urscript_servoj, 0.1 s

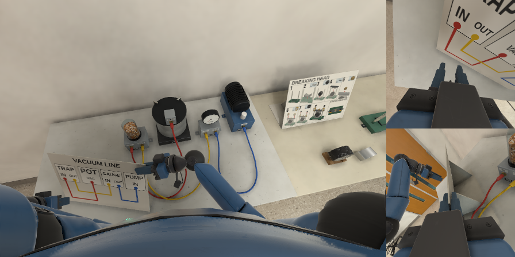R joints -40 -6 104 64 -57 -37, 318 198 223, -2 95 -30, 86 -14 -50, 7. L joints 74 -6 115 14 -101 -60, 223 522 136, 26 4 -97, 17 -98 0, 28. Torso joints 838. Base. Camera 97 -2 897, 51 -2 -86, -3 -100 0
servoj([-0.6906, -0.1131, 1.8103, 1.1105, -0.9926, -0.6468]) # right
rq_move(235) # right
servoj([1.2904, -0.1127, 2.0043, 0.2424, -1.7714, -1.0520]) # left
rq_move(179) # left
set_torso([0.838])
set_base([0.000, 0.000, 0.0000])

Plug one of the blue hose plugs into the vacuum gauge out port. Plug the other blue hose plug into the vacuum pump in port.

servoj([-0.5697, -0.1675, 1.8611, 1.1552, -1.0924, -0.7064]) # right
rq_move(255) # right
set_base([0.000, 0.000, 0.0001])
